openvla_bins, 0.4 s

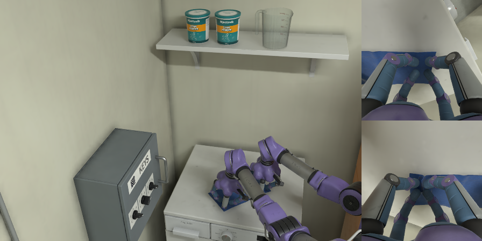R 385 310 1812, 3 72 69, -95 -19 25, 18, tips 0 -21 175, 18 0 174, 0 17 174, -17 0 174. L 203 365 1740, -8 76 65, -27 61 -75, 26, tips 0 24 176, 23 0 175, 0 -22 174, -21 0 174. Camera 2087, -6 -86 -51

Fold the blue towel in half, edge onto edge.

128 128 128 128 128 128 18 128 130 128 125 128 128 128 125 128 130 128 128 128 128 128 128 128 128 57 128 131 129 132 128 130 128 124 130 124 128 130
